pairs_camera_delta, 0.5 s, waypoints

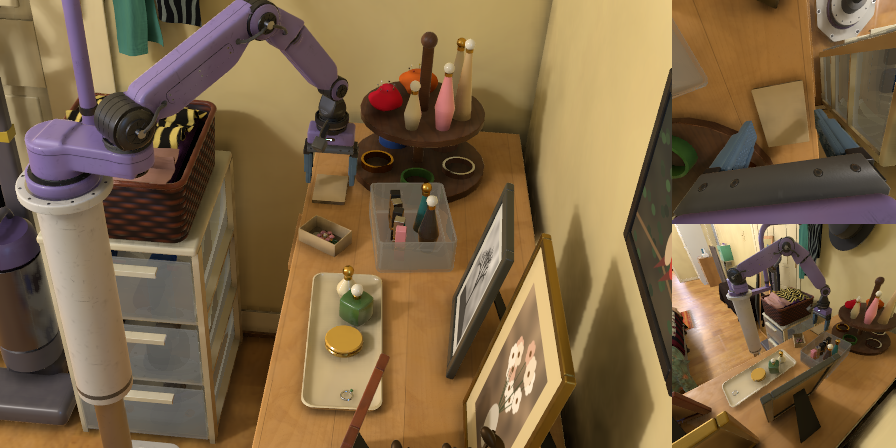R -12 -101 1833, -3 80 60, -100 -8 6, 82. Camera 1062, 2 -80 -60

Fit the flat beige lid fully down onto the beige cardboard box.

position x=+0 y=+19 z=+14 rotation rx=+0.1 ry=+0.1 rz=+0.0
